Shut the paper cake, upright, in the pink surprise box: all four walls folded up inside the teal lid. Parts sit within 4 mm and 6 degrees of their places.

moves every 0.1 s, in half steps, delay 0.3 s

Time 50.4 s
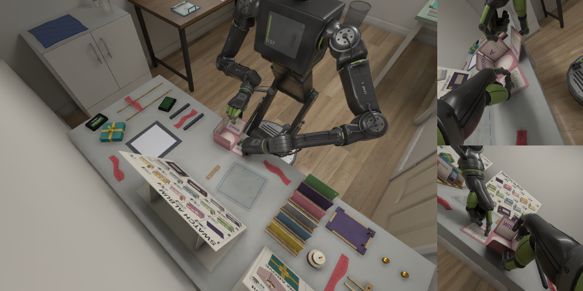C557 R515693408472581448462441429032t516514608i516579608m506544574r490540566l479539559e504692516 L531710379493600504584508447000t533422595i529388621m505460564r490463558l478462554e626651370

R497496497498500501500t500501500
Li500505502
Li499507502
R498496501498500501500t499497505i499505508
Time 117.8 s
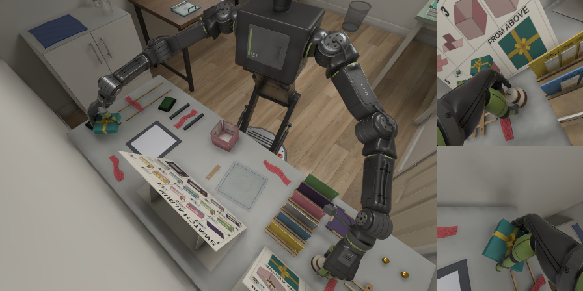C557 R369688406500600500400500495096t515489623i520601626m504598626r488599622l472596607e432644475 L581701270499600499560502580027t515482624i515425626m506456575r490460566l478461559e622640359

Lt500496500i500506500
Li500504499m500500499
Lt501492498i501509497m500500497r500500498l500500498
L500494504t501487497i502513496r500500497l501500497
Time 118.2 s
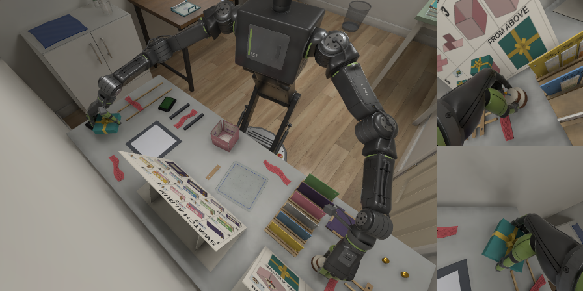C557 R369688406500600500400500495096t515489623i520601626m504598626r487598622l472596607e432644475 L581701270499600498560502580020t515479624i515430626m506456575r490460566l478461559e622640359

L500490504m500500497
L500480502t501486497m500500497r500500497l501499497
L500476502m500500497r500500497
Rt498516503i501494501m500493500r500497500 L500482504m500500497l500500498
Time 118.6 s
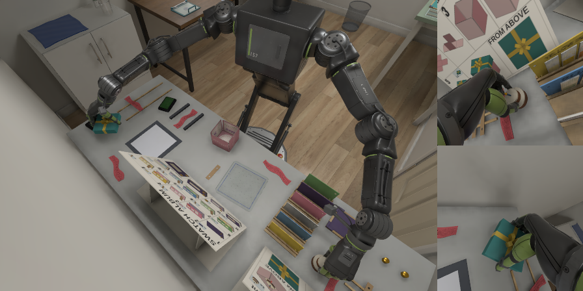C557 R369688406500600500400500495096t515489623i520601626m504598626r487598622l472596607e432644475 L581701270499600499560502580019t515478624i515432625m507456572r490460564l479461558e622640359

Li502513497m500500497r500500497l500500498
hold
Li501513497m500500497r500499497l500499498
R502496502m500492500r500495501 L500494502
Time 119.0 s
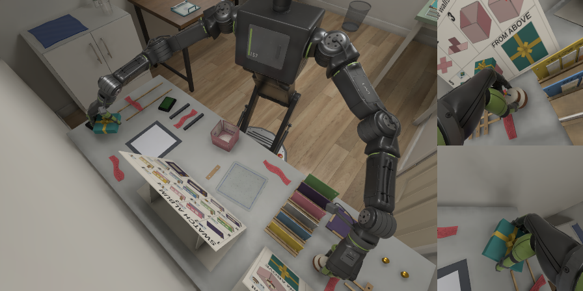C557 R369688406500600500400500495095t515489623i520601626m504598626r487598622l472596607e432644475 L582697270499600498560502580019t515478624i515432625m507456569r490460561l479460555e623638359

R504484504500498500500 L500474504m500500497l500499498
R506468503 L499450506500502500500m500499498r499499499
R510454503500496500500 L499420508
R512448503500494500500 L497400510500504500500e516454496
